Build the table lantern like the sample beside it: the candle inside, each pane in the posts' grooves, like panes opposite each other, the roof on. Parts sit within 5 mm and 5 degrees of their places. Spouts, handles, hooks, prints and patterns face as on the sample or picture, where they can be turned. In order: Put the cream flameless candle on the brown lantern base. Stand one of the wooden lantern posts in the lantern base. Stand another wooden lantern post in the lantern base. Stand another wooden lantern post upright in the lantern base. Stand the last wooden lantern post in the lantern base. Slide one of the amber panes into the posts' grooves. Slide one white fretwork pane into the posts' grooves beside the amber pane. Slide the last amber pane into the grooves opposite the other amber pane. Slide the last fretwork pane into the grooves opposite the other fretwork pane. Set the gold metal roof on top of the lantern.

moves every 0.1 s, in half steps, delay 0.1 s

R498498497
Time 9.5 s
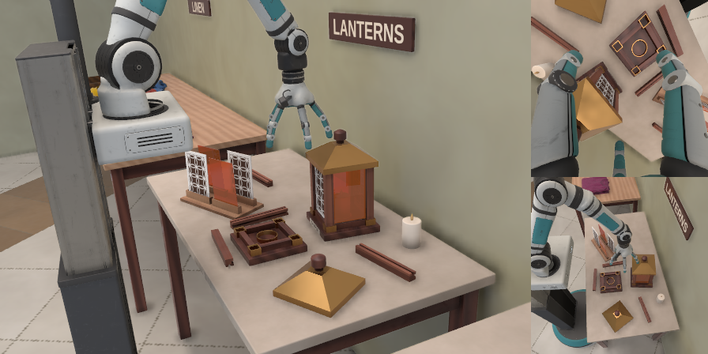C521 R515601604500600500472500596158t500410647i585472647m553573647r447573647l415472647e461460568

Ri502499499l498499499
Ri510497495l490497495
R499498498i519494489l481494489
Ri518494489l482494489
Ri516495489l484495489
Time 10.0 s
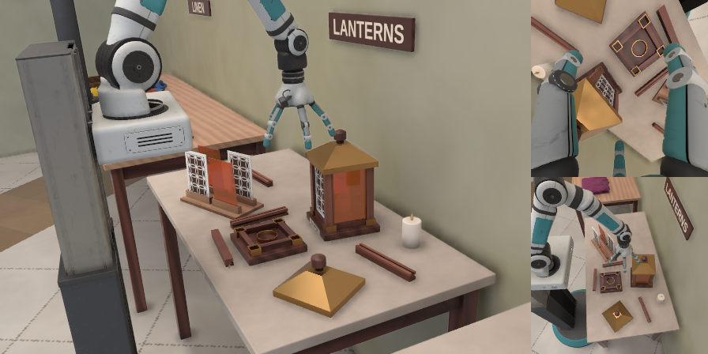C521 R515601604500600500472500596158t500410647i598468640m553573647r447573647l402468640e461460568

Ri512496491l488496491
hold
hold
R503498493
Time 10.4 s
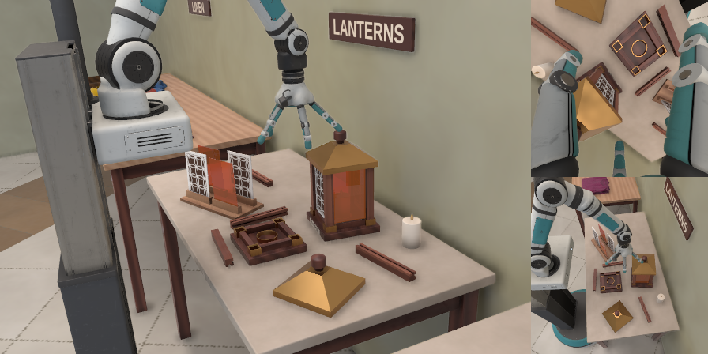C521 R515601604500600500472500596158t500410647i612463629m553573647r447573647l388463629e461460568

R518498476t500504500m498497500r502497500
R535500455t500507500m496494500r504494500
R553502436t500510500m494492500r506492500
R566504422t500510500m494492500r506492500
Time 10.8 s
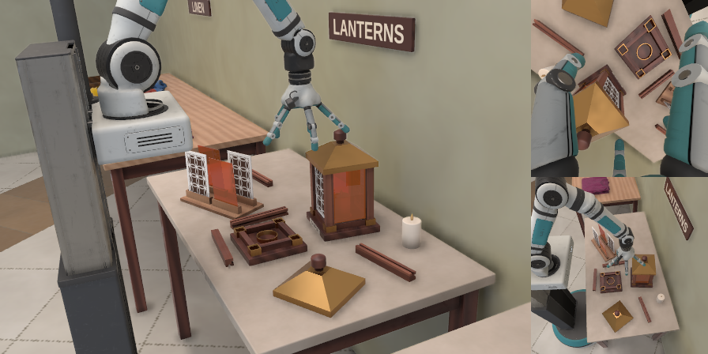C521 R521601597500600500472500596153t500416647i613463629m550568647r450568647l387463629e463460567

R574508419500506500500t500509500m494492500r506492500
R575514421502512499500t500507500m494491500r506491500
R575522426503522501500t500505500m494491500r506491500
R577530432504528502500t500505500m494491500r506491500
